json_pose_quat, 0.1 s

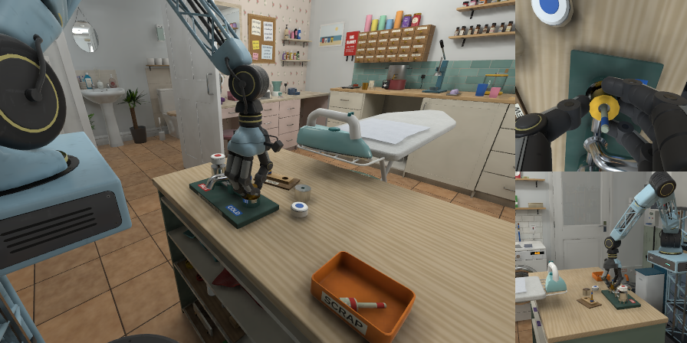R 509 21 75, 0 0 -100, -100 -7 0, 33, tips 0 -25 174, 30 9 172, 0 31 178, -30 9 172. Camera 129 -455 386, 59 70 -40, 76 -65 -1
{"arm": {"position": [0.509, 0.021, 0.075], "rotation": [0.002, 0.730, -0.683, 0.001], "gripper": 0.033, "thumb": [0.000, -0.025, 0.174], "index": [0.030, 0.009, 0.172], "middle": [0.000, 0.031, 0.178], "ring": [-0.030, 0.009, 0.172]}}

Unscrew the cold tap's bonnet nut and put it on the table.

{"arm": {"position": [0.506, 0.020, 0.077], "rotation": [0.002, 0.852, -0.524, 0.001], "gripper": 0.018, "thumb": [0.000, 0.000, 0.164], "index": [0.030, 0.010, 0.174], "middle": [0.000, 0.007, 0.172], "ring": [-0.030, 0.010, 0.174]}}
